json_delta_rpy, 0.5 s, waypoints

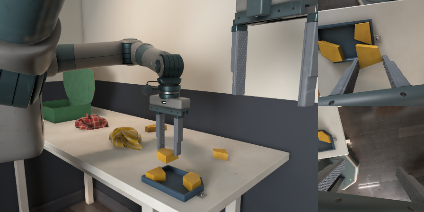R 470 -405 1104, 0 0 -100, 0 -100 0, 128. L 489 -24 880, 0 1 -100, -33 94 1, 58. Base. Camera 101 -718 1164, 45 88 -18, 89 -46 -1

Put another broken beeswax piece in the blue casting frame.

{"right": {"position": {"x": -0.3, "y": 0.9, "z": 0.4}}, "left": {"position": {"x": 4.6, "y": -26.0, "z": -13.3}, "rotation": {"roll": -0.7, "pitch": -0.2, "yaw": -13.9}, "grip": 0.40}, "base": {"forward": 0.0, "left": -0.1, "turn_left": 0.0}}
